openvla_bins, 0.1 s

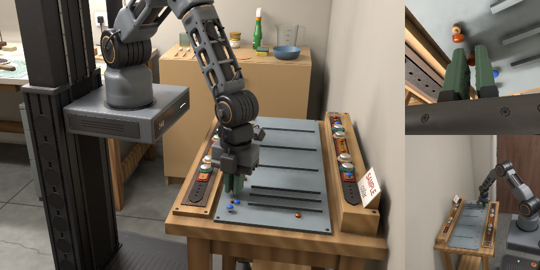R 73 116 981, 0 91 41, 89 18 -41, 10. Base. Camera 528, -1 -91 -41

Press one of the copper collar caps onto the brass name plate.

127 119 133 128 128 128 0 128 128 128
